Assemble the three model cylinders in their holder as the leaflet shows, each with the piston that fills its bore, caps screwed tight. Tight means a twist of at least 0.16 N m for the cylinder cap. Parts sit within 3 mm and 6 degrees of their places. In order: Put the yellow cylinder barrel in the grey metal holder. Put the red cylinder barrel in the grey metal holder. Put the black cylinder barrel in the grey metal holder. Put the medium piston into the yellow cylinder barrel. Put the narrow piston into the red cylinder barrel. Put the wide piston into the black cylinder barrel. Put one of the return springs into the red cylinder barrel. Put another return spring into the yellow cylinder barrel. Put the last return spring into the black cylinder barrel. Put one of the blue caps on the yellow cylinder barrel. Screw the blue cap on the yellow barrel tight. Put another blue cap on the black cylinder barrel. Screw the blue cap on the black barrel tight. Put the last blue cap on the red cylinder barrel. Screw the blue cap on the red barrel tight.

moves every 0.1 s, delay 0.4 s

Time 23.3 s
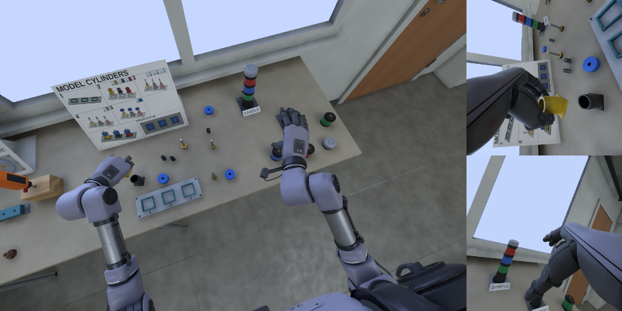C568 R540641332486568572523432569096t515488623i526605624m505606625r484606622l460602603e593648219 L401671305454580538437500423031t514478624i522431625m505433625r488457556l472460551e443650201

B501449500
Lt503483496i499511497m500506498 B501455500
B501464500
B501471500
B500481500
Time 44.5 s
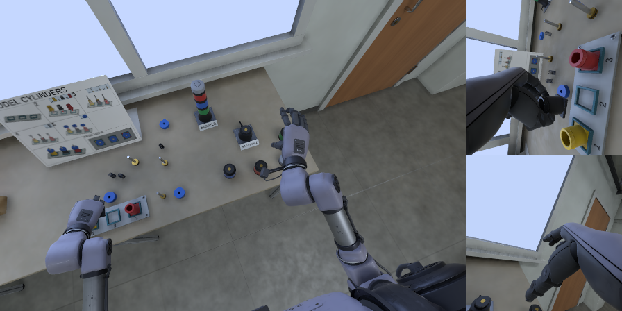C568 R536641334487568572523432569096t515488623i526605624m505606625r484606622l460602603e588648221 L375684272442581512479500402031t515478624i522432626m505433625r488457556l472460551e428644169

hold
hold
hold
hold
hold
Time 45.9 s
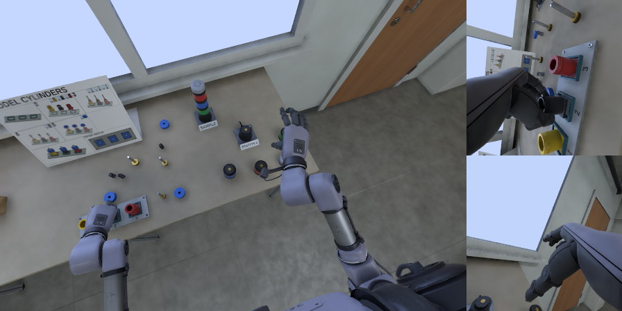C568 R536641334487568572523432569096t515488623i526605624m505606625r484606622l460602603e588648221 L379694270444582511482501402031t515478624i522432626m505433625r488457556l472460551e436647169

L500502501
hold
L500500500
hold
L500501500t501487497i499508498m500505498
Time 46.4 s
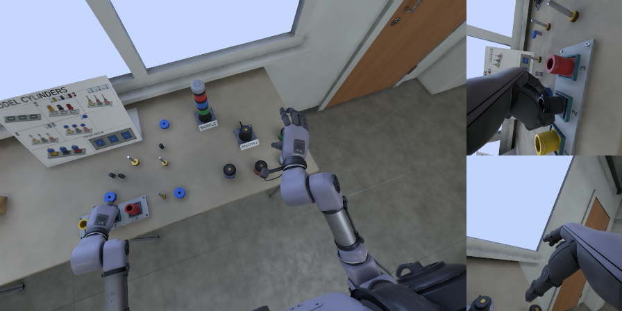C568 R536641334487568572523432569096t515488623i526605624m505606625r484606622l460602603e588648221 L379696270444582511482501402031t515478624i522432626m505433625r488457556l472460551e436647170

L500503500
L500505500
hold
hold
Lt502485497m500505499
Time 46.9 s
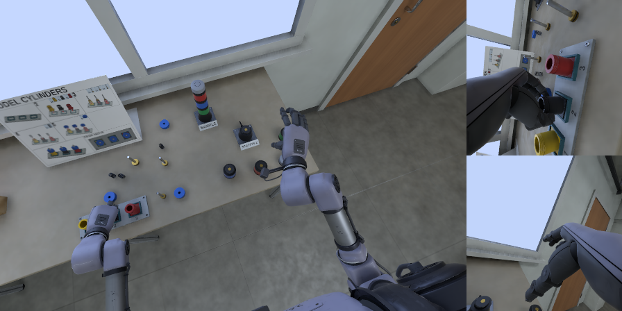C568 R536641334487568572523432569096t515488623i526605624m505606625r484606622l460602603e588648221 L379696270444582511482501402031t515478624i522432626m505433625r488457556l472460551e436647170

hold
Lt501489498i500506499m500504499
Lt500496500i500502500m500501500
L500500500t500501500i500499500m500500499
L500499500m500499500
Lt500501500i500499500
L500499500i500499500m500499500
L500497500t500503500i500497500m500497500
L500489500t500506500i501492500m500492500r500501503l500501502
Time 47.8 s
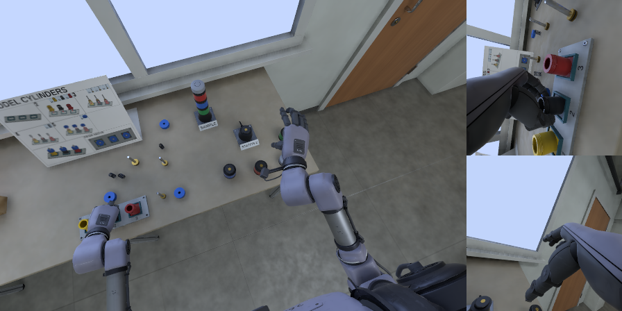C568 R536641334487568572523432569096t515488623i526605624m505606625r484606622l460602603e588648221 L379697270444582511482501402034t515480625i522431626m505432625r488457556l472460551e437647170

L500482500t500509500i501490500m500488500r500502506l501502505
L499477500t500508500i501490500m500488500r500502508l501503506
L500477500t500504500l500501505
L500482500r500501504l500500504
L500488500r500500503
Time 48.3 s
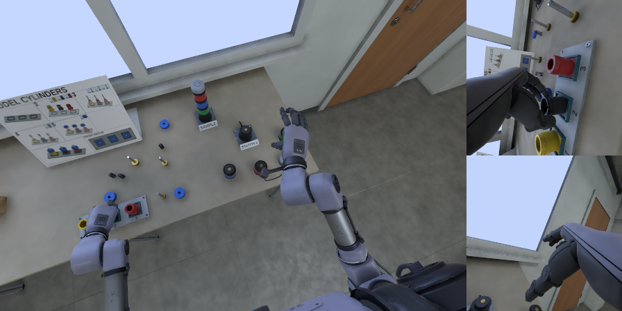C568 R536641334487568572523432569096t515488623i526605624m505606625r484606622l460602603e588648221 L379694270444582511482501402044t515484625i523425626m505427625r488458557l472461552e436647170

Ll500500502
L500498500r500500501
hold
hold
Li500498500m500501500
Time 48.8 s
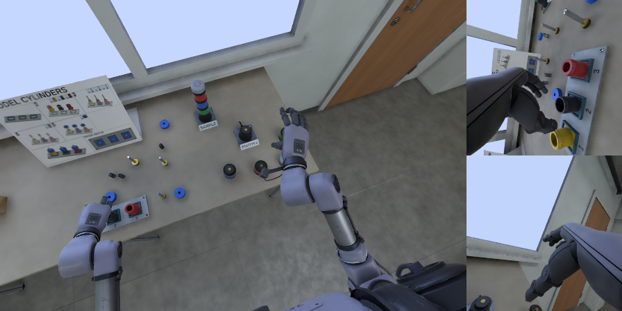C568 R536641334487568572523432569096t515488623i526605624m505606625r484606622l460602603e588648221 L379685270444582511482501402058t515490625i524417626m505417625r489460565l473462559e432645168

Lt501505501i501493501m500510497
Lt500513501i501486501m500531479
Lt501519499i502482499m500537461
Lt500517498i501486498m500527456
Li501492498m500511473
hold
Lm500500495
hold
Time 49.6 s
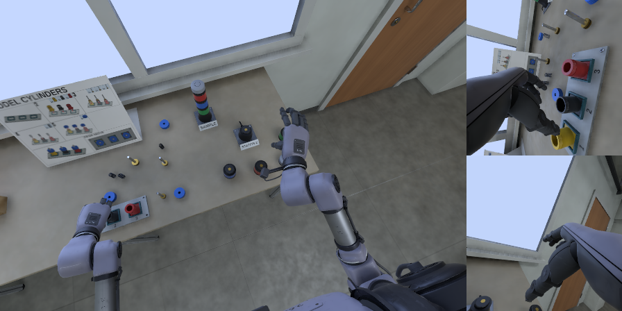C568 R536641334487568572523432569096t515488623i526605624m505606625r484606622l460602603e588648221 L379685270444582511482501402062t515502625i525403627m505446605r489460566l473462559e432645167

L504499505500502500500t500492501i500503501
L512498515501506499500t500488501i499507501
L521497527503511498500t500486501i499510501
L528496536504516497500t500488500i499510500
L531495540504518497500t500489500i499510499
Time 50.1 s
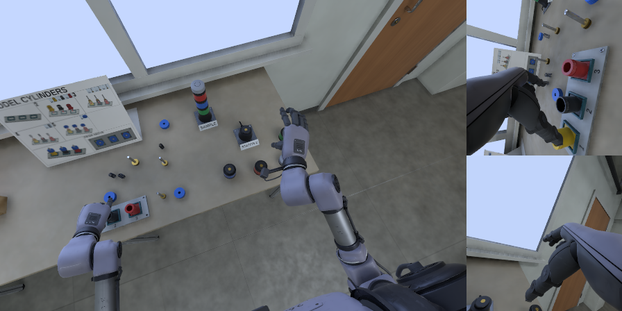C568 R536641334487568572523432569096t515488623i526605624m505606625r484606622l460602603e588648221 L379685270444582511482501402071t515512623i526395625m505456575r489460566l473462559e432645167

L532495543504518497500t500489500i499510500
L533495543504518496500t500488500i499510500
L533495543505519496500t500488500i499511500
L532495542505519496500t500489500i499511500
L532495543504518496500t500493500i499511500
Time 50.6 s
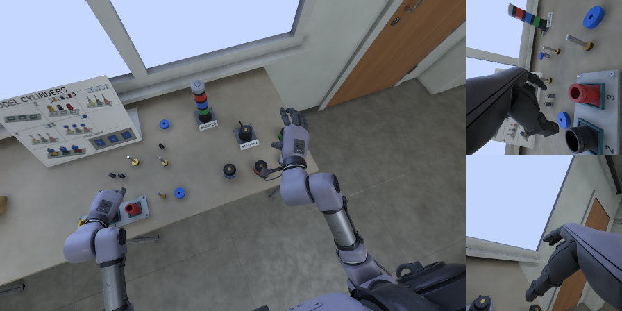C568 R536641334487568572523432569096t515488623i526605624m505606625r484606622l460602603e588648221 L390684285450583526462506408047t515494624i525409626m505456575r489460566l473462559e437649178

L532496544504518496500t500503500i500502500
L532497543504519496500t500496499i499507499m500500498r500500499l500500499
L529500539504517497500t500501500i500502500m500500499r500500501l500500501
L525505533504514497500i500502500r500500501l500500501
L517510522502510498500t500494499i499507499m500500499r500500499l500500499
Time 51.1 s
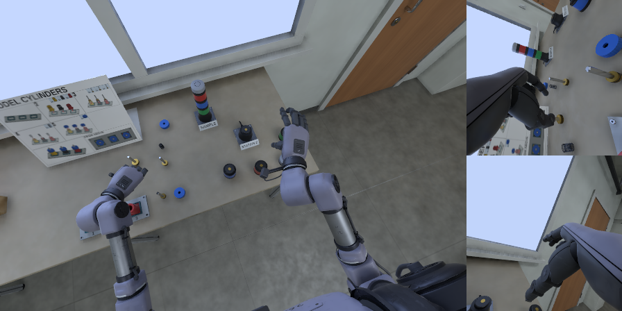C568 R542639330488568572524432569096t515488623i526605624m505606625r484606622l460602603e593647216 L414680304467582546434515426022t515478624i523425626m505456575r489460566l473462559e448650195

L508513509t500500501i500501500m500500501r500500499l500500499
L501511502t500497500i500503500
Lt500502501i500497501r500500501l500500501
hold
hold
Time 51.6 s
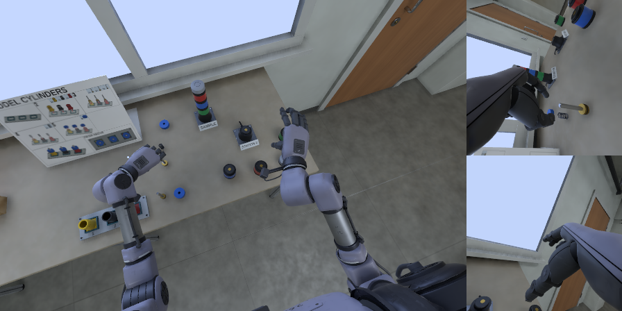C568 R536641334487568572523432569096t515488623i526605624m505606625r484606622l460602603e588648221 L422682327485580558419523447019t515477624i523430625m505456573r489460566l473462560e444649216

hold
hold
hold
hold
L500509500t500495500i500504500
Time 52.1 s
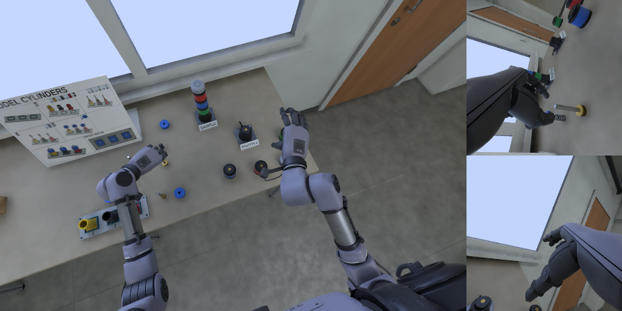C568 R536641334487568572523432569096t515488623i526605624m505606625r484606622l460602603e588648221 L422685327485580558418523448018t515477625i522430626m505456574r489460566l473462560e444649217

L500517500t500494500i499506500
L501518499t500494500
L501513499t500495500i499506500
L500507500t500495500i499506500
Lt500495500i499506500
Lt500495500i499506500
Lt500495500i499507500
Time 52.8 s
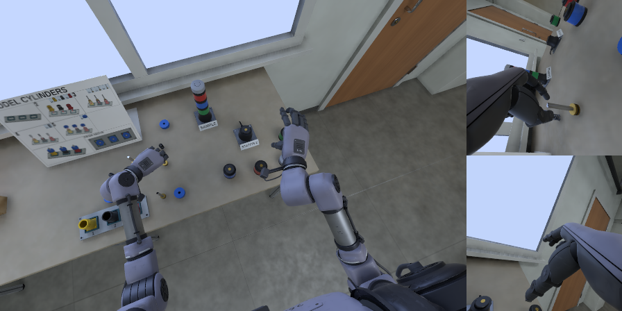C568 R536641334487568572523432569096t515488623i526605624m505606625r484606622l460602603e588648221 L422690327485580558418523448011t515471625i522435626m505456574r489460566l473462560e444649217

Lt500495500i499507500
Lt500497499i499504498
Lt501493497i499507496m500500499r500500499l500500499
Lt502488496i499511495m500500497r500500497l500500497
Lt502487495i499512495
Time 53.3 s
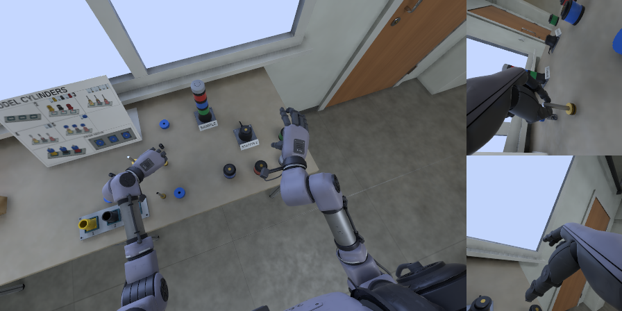C568 R536641334487568572523432569096t515488623i526605624m505606625r484606622l460602603e588648221 L422692327485580558418523448000t515465625i521443626m505456574r489460566l473462560e444649217

Lt502488496m500500497r500500497
Lm500500497r500500497l500500498
L500500500m500500497l500500498
Lm500500497r500500497l500500498
Lm500500497r500500497l500500498
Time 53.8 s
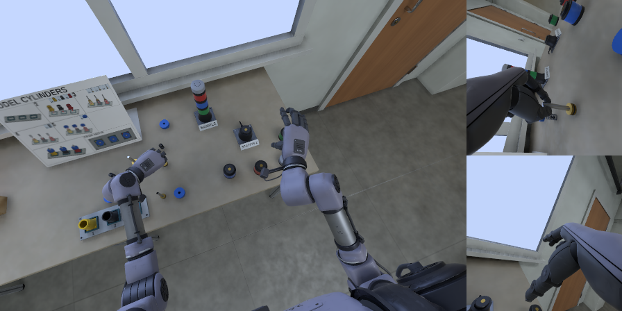C568 R536641334487568572523432569096t515488623i526605624m505606625r484606622l460602603e588648221 L422692327485580558418523448000t514464624i521445626m505456572r489460564l473462557e444649217

L500498500
L499486499m500500497r500499497l500499498
L496474496501498500500
L484471484501490499500t504489496m500500497l500499498
L472478470500483499500m500499498r500499499
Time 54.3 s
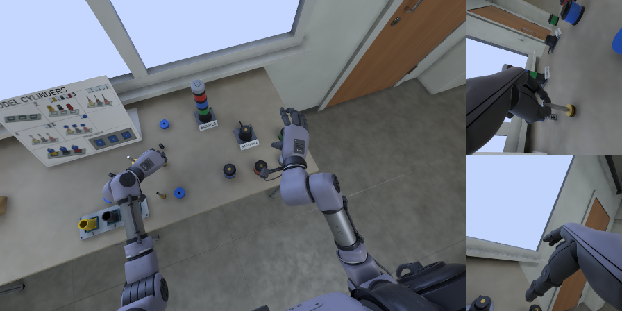C568 R536641334487568572523432569096t515488623i526605624m505606625r484606622l460602603e588648221 L422692327485580558418523448000t514463624i521445626m505456567r489460560l473462555e444649217

L464484461501479499500
L461488460501478500500t503489497m500499499r500498499l500499499
L461492460501477500500
L461493460501476500500
L461493461501477500500
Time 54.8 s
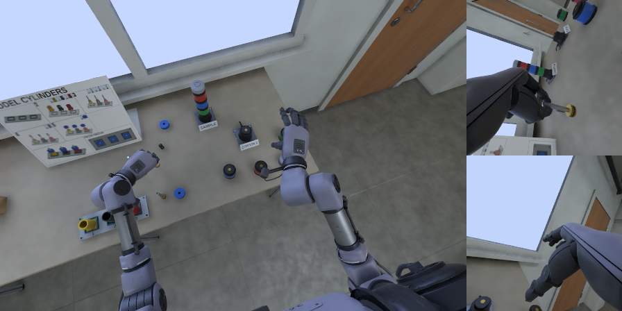C568 R536641334487568572523432569096t515488623i526605624m505606625r484606622l460602603e588648221 L416682321479580556425524438000t514463624i521445626m505456564r488459557l473461552e443651209

L460492460501476500500
L460492460501476500500
L461493461501477500500
L460493461501477500500
L459493460501476500500
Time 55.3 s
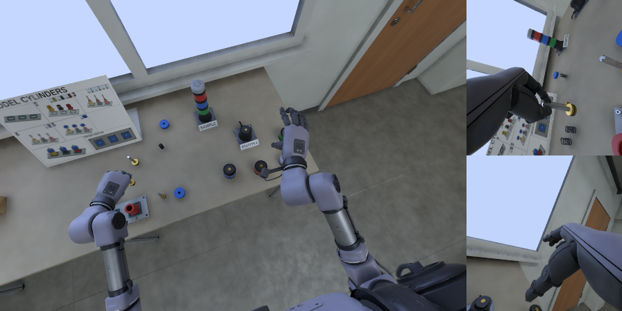C568 R536641334487568572523432569096t515488623i526605624m505606625r484606622l460602603e588648221 L396677299459580544456526414000t514464624i521445626m505455563r488457556l472460551e437650186

L460494461501477500500
L461495462501477501500
L465500468501480501500
L472507475500484501500
L484513485500490501500
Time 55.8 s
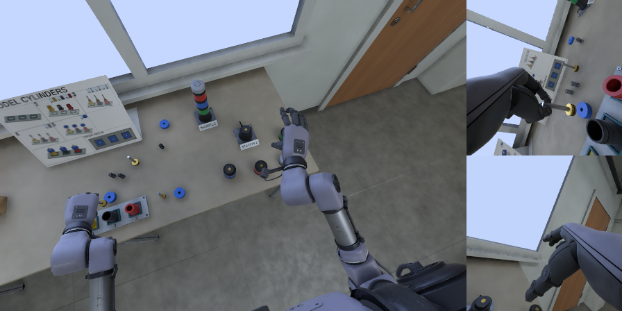C568 R536641334487568572523432569096t515488623i526605624m505606625r484606622l460602603e588648221 L375673278446580526495528404000t514464624i521445626m505455563r488457556l472460551e428643167

L494513494
L500510499
hold
hold
hold
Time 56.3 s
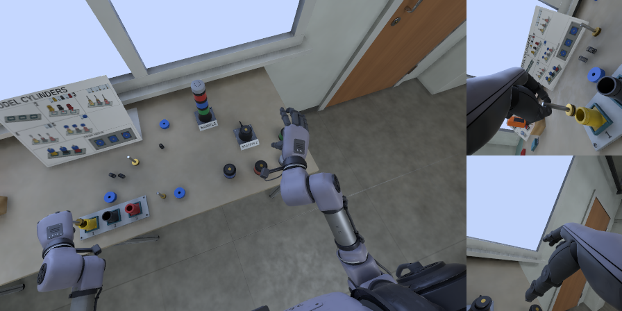C568 R536641334487568572523432569096t515488623i526605624m505606625r484606622l460602603e588648221 L359674263440580510524529407000t514464624i521445626m505455563r488457556l472460551e419636159

hold
hold
hold
L499500500498500501500
L499501499
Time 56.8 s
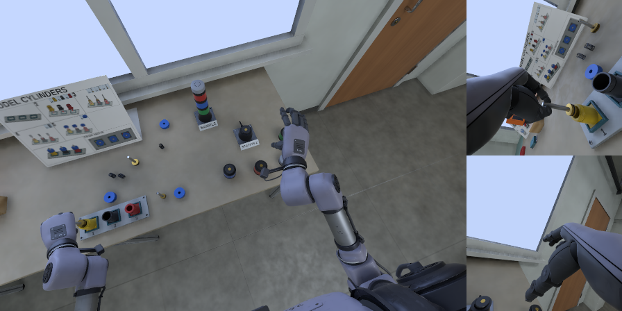C568 R536641334487568572523432569096t515488623i526605624m505606625r484606622l460602603e588648221 L359677262440579509524529408000t514464624i521445626m505455563r488457556l472460551e420637159

L499502500498500501500
L500503500
L500503500
L500503500
L500503499
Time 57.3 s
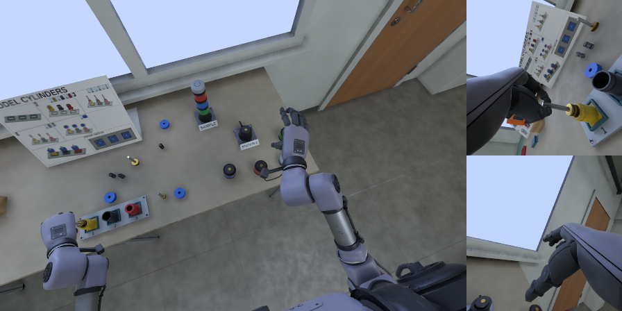C568 R536641334487568572523432569096t515488623i526605624m505606625r484606622l460602603e588648221 L359677262439579508524528407000t514464624i521445626m505455563r488457556l472460551e421637160

L500503500
hold
L500501500
L500500500
hold
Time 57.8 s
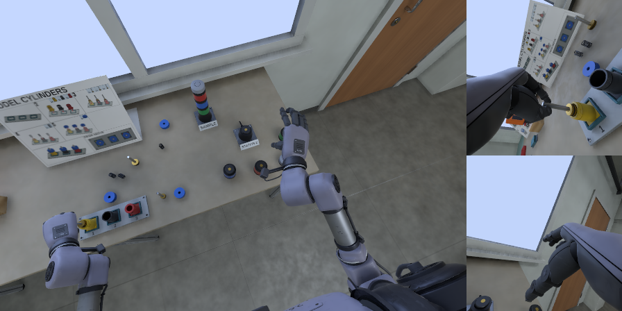C568 R536641334487568572523432569096t515488623i526605624m505606625r484606622l460602603e588648221 L359678262439579507524527407000t514464624i521445626m505455563r488457556l472460551e422638161

L500501500
L500507500
L500513500
L500518500t504488496l500499500
L500518500
L500516500
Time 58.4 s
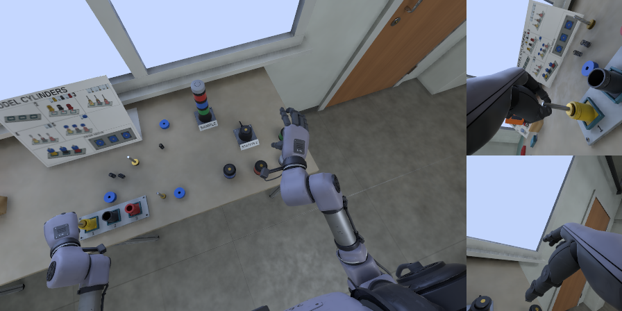C568 R536641334487568572523432569096t515488623i526605624m505606625r484606622l460602603e588648221 L359679262439579507524527407000t514464624i521445626m505455563r488457556l472460551e422638161

L501512500
L500507500
hold
hold
hold
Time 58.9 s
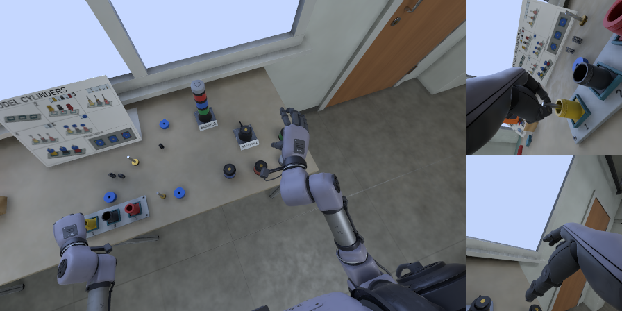C568 R536641334487568572523432569096t515488623i526605624m505606625r484606622l460602603e588648221 L359688262439579507524527407000t515464624i521445626m505455563r488457556l472460551e426641163

L500500500t502494499i500506498
L500499500t500501500i500501500
Li500499500
L500496500
L500486500t500500499i500499500
L502475501500501500500t500501500i500499500
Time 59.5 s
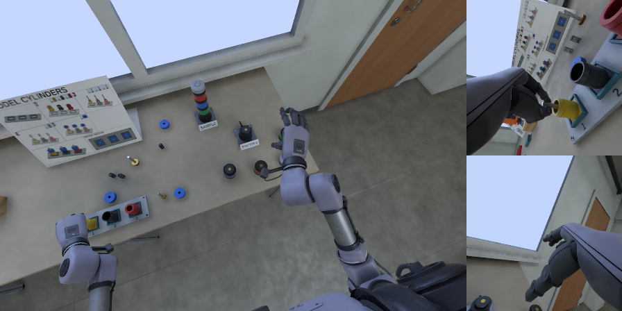C568 R536641334487568572523432569096t515488623i526605624m505606625r484606622l460602603e588648221 L359689262439579507524527407000t515464624i521445626m505455563r488457556l472460551e426642164

L514470506500507500500t500505500i500495500m500500501
L529472511499513499500t500508501i501491500m500501505r500502505l500502504
L543482516498519499500t500511500i501489500m500501506r500501505l500501504
L548494519498521498500i501491500m500500506r500501505l500501504
L551501521498523498500m500500506r500501505l500501504
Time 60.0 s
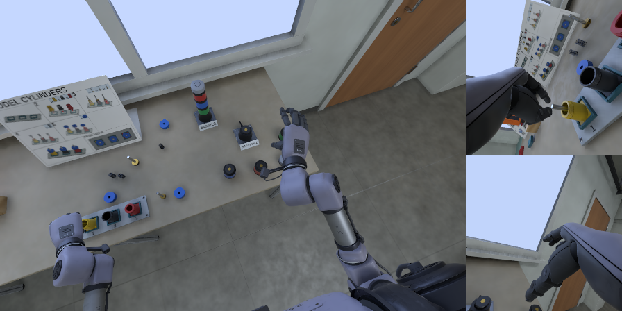C568 R536641334487568572523432569096t515488623i526605624m505606625r484606622l460602603e588648221 L359682263439579508523527407002t515466624i521443626m505455563r488457556l472460551e424640162

L551503521499523498500m500501505r500501505l500501504
L551503521499524498500m500501504r500501504l500501504
L550504521498524497500
L549504521498523497500
L550504521498523497500
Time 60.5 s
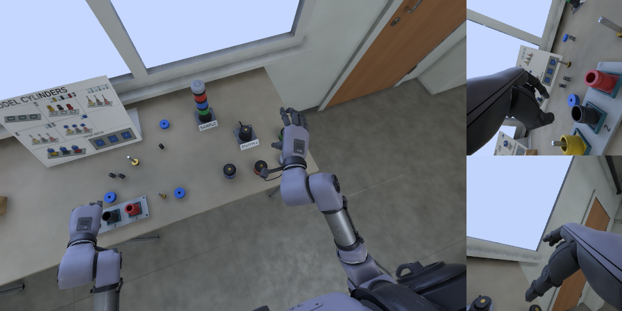C568 R536641334487568572523432569096t515488623i526605624m505606625r484606622l460602603e588648221 L382676272446580526489524403018t515477624i522431626m505456571r489459563l473461557e431642161

L550504521498523498500
L548506521498523498500
L540510518498519497500
L532513514499515497500
L518515508499509498500
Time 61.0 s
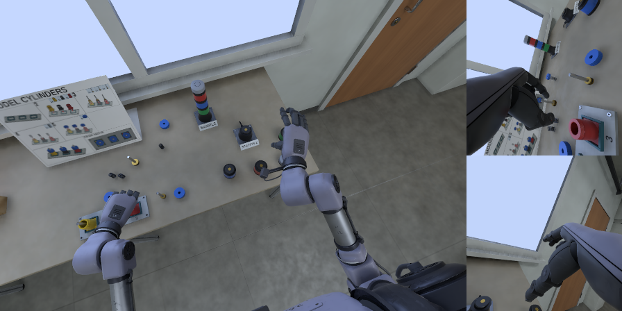C568 R536641334487568572523432569096t515488623i526605624m505606625r484606622l460602603e588648221 L409678284463583542452522415019t514477624i522431626m505457574r489460565l473462560e444648169

L507514502
L500510500
hold
hold
hold
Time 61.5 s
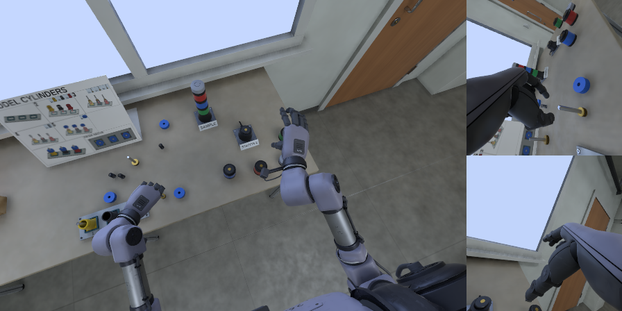C568 R536641334487568572523432569096t515488623i526605624m505606625r484606622l460602603e588648221 L425684291476584548433521429019t514477624i522431626m505457574r489460565l473462560e453652180

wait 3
L500509500t501497500i500504500
L500517500t500495500i499506500
L501517500
L501512500t500496500i499506499
L500507500t500497500i499506499
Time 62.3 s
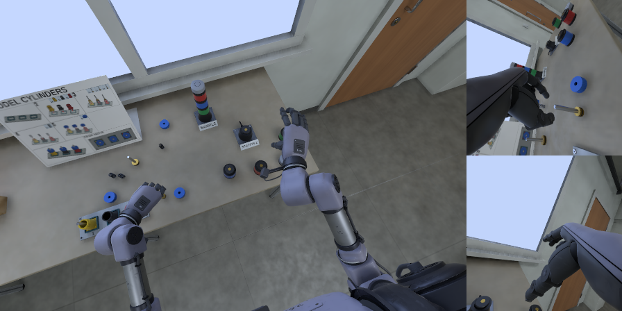C568 R536641334487568572523432569096t515488623i526605624m505606625r484606622l460602603e588648221 L425685291477585548433522429019t514477624i522431626m505457574r489460565l473462560e453652180

Lt500497500i499505500
Lt500496500i499504500
L500500500t500496500i499504500
Lt500496500i499505500
Lt500496500
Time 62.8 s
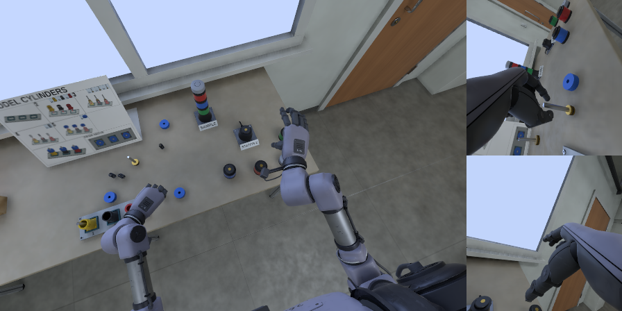C568 R536641334487568572523432569096t515488623i526605624m505606625r484606622l460602603e588648221 L426692291477585548433522429009t515472624i522439625m505457574r489460565l473462560e454652180

Lt500496500i499505500
Lt501499500i500503499
Lt501495498i500507497m500500499l500500499
Lt501491497i499510495m500500497r500500497l500500497
Lt501488496i499511495
